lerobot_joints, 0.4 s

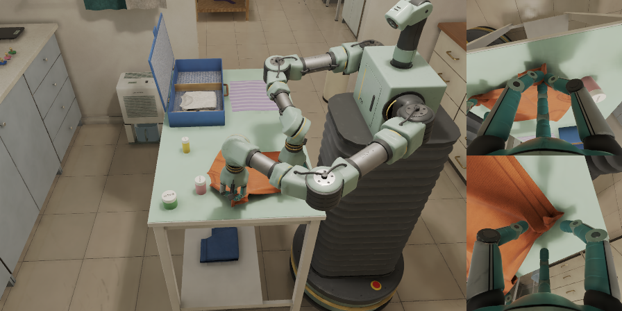R joints 88 -6 -100 97 -122 96 139, 373 128 894, 0 0 -100, -44 90 0, 59, tips 0 -38 147, 33 19 147, -33 19 147. L joints 81 38 -84 83 -124 99 36, 580 215 912, 4 -13 -99, 93 37 -1, 1, tips 0 8 147, 10 -3 149, -4 -7 148. Torso joints 376. Base. Camera 601 1084 1855, -2 -75 -66, -100 3 -1
{"right_j1.pos": 88.4, "right_j2.pos": -6.2, "right_j3.pos": -100.4, "right_j4.pos": 97.1, "right_j5.pos": -122.2, "right_j6.pos": 95.9, "right_j7.pos": 138.7, "right_grip.pos": 42, "right_thumb_x.pos": 0.0, "right_thumb_y.pos": -37.8, "right_thumb_z.pos": 146.6, "right_index_x.pos": 32.6, "right_index_y.pos": 18.6, "right_index_z.pos": 147.0, "right_middle_x.pos": -32.8, "right_middle_y.pos": 19.0, "right_middle_z.pos": 146.5, "left_j1.pos": 81.2, "left_j2.pos": 38.1, "left_j3.pos": -83.8, "left_j4.pos": 83.4, "left_j5.pos": -124.1, "left_j6.pos": 99.4, "left_j7.pos": 35.7, "left_grip.pos": 1, "left_thumb_x.pos": 0.0, "left_thumb_y.pos": 7.7, "left_thumb_z.pos": 147.3, "left_index_x.pos": 10.0, "left_index_y.pos": -2.9, "left_index_z.pos": 149.3, "left_middle_x.pos": -4.3, "left_middle_y.pos": -6.6, "left_middle_z.pos": 148.0, "t1.pos": 375.6, "forward.pos": 0.0, "left.pos": 0.0, "turn_left.pos": 0.0}

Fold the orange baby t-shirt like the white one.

{"right_j1.pos": 88.4, "right_j2.pos": -6.3, "right_j3.pos": -100.4, "right_j4.pos": 97.8, "right_j5.pos": -122.5, "right_j6.pos": 96.1, "right_j7.pos": 139.5, "right_grip.pos": 42, "right_thumb_x.pos": 0.0, "right_thumb_y.pos": -37.7, "right_thumb_z.pos": 146.5, "right_index_x.pos": 32.8, "right_index_y.pos": 18.6, "right_index_z.pos": 146.9, "right_middle_x.pos": -33.0, "right_middle_y.pos": 19.4, "right_middle_z.pos": 147.1, "left_j1.pos": 76.8, "left_j2.pos": 47.0, "left_j3.pos": -75.2, "left_j4.pos": 89.2, "left_j5.pos": -117.3, "left_j6.pos": 92.4, "left_j7.pos": 34.2, "left_grip.pos": 34, "left_thumb_x.pos": 0.0, "left_thumb_y.pos": -23.6, "left_thumb_z.pos": 123.8, "left_index_x.pos": -30.2, "left_index_y.pos": 17.1, "left_index_z.pos": 109.0, "left_middle_x.pos": 32.5, "left_middle_y.pos": 18.4, "left_middle_z.pos": 108.1, "t1.pos": 376.3, "forward.pos": 0.0, "left.pos": -0.1, "turn_left.pos": 0.0}
